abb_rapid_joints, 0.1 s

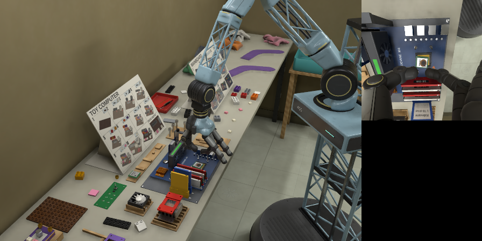R joints 38 42 32 121 -45 30 -107, 596 -109 70, 0 0 -100, -71 71 1, 13, tips 0 -20 158, 30 125 157, 0 17 160, -30 125 157. Torso joints 516. Camera 1098 1171 1015, -27 -82 -50, -95 30 1
MoveAbsJ [38.3,41.9,32.3,120.9,-45.0,30.0,-107.1], vmax, fine, tool0;
g_MoveTo 13.1;
Set_thumb [0.0,-19.5,158.5];
Set_index [30.3,124.8,157.0];
Set_middle [0.0,16.9,160.2];
Set_ring [-30.3,124.7,156.9];
Set_torso [516.2];

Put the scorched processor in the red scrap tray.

MoveAbsJ [35.1,44.5,29.1,120.1,-47.0,27.6,-103.5], vmax, fine, tool0;
g_MoveTo 34.2;
Set_thumb [0.0,-31.1,159.0];
Set_index [30.3,124.4,157.1];
Set_middle [0.0,28.8,160.2];
Set_ring [-30.3,124.8,156.8];
